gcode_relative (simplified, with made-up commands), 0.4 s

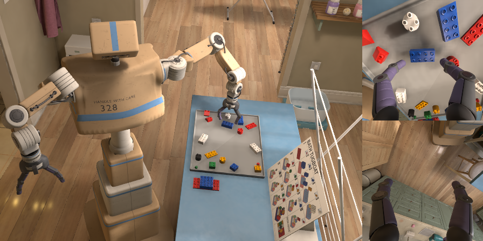R 406 -393 368, 0 0 -100, 0 100 0, 126, tips 0 -74 146, 0 74 147. L 27 622 59, 0 0 -100, 70 71 0, 75, tips 0 46 146, 0 -45 147. Base. Camera 1354 -311 1431, -68 33 -66, 40 92 5

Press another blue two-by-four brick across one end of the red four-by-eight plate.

T1 G91 G1 X0.1 Y0.1 Z-0.3
T2 G91 G1 X-1.5 Y0.7 Z-3.1 A-0.5 B-0.1 C-0.4 S75.7
